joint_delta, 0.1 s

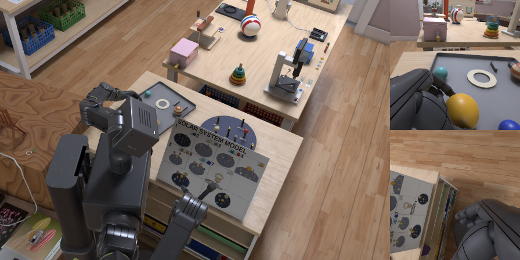R joints -14 119 60 134 -32 67 -62, 269 -84 458, -30 83 -47, 54 -26 -80, 81, tips 13 -10 103, 18 89 104, 3 90 105, -11 90 102, -24 88 86. L joints 116 147 -121 52 146 -51 -37, 0 712 32, 66 -23 -72, -32 -95 0, 32, tips 12 -9 105, 13 -70 105, 5 -37 62, -8 -34 55, -18 -33 50. Torso joints 718. Base. Camera 207 -700 1444, 5 67 -74, 99 4 10

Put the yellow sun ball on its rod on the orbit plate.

Rt500500500i500500500m500500500r500500500l500500500 L500500500500500500500483t501482498i501516499m500500497r500500497l501500498 B500500500
